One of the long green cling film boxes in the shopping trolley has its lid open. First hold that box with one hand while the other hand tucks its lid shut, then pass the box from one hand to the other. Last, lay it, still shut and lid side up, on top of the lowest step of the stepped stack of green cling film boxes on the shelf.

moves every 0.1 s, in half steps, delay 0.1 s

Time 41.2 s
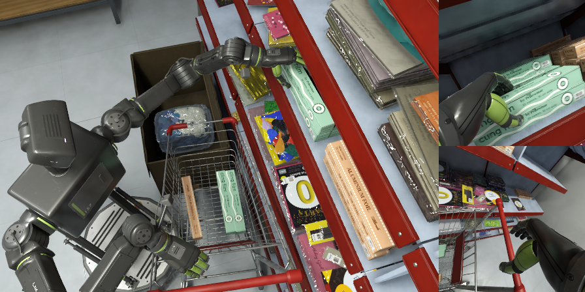C562 R473779306507600506589496455072t515503624i521590625m504591625r487591621l472593608e400751256 L555741434563574475422560484067t515494624i520412625m504412625r488412621l473410609e461777468

hold
hold
L498494499
L496482499
L491472497r499496501
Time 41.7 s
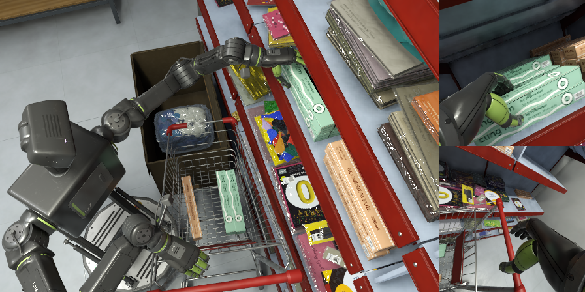C562 R473779307507600506589496455072t515503624i521590625m504591625r487591621l472593608e400751256 L555741434563574475422561484067t515494624i521413625m504413625r488411621l473410609e461777468

L475468493
L454468486r500503500
L432470482r501505500
L416478478
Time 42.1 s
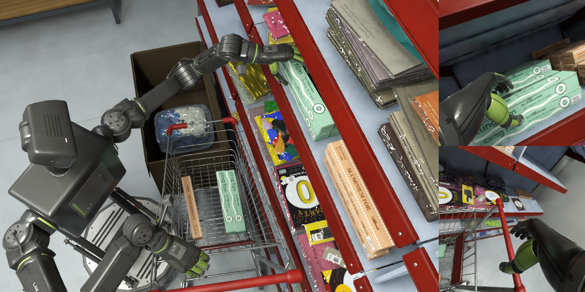C562 R474779307507600506589497455072t515503624i521590625m504591625r487591621l472593608e400751256 L551736432563574476422561484067t515494624i521413625m504413625r487408622l473410609e463775466

L403488480
L398494482
L395496485
L397498486
